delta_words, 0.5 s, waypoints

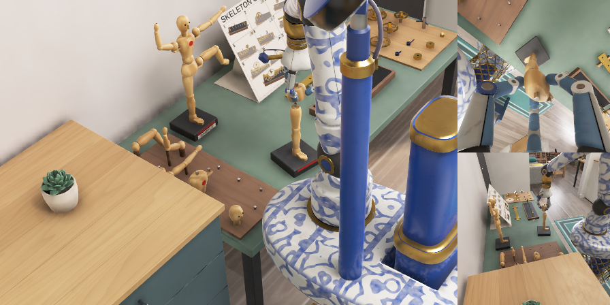R 101 1136 1538, 0 100 0, 48 1 88, 36, tips 0 -25 145, 27 15 146, -19 12 145. Base. Camera 2121, -5 65 75, 100 8 0

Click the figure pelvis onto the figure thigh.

R right 4 down 12 near 2 tipnear 1 ccw 1 close 15t501508497i476489488m514500495 B500500500
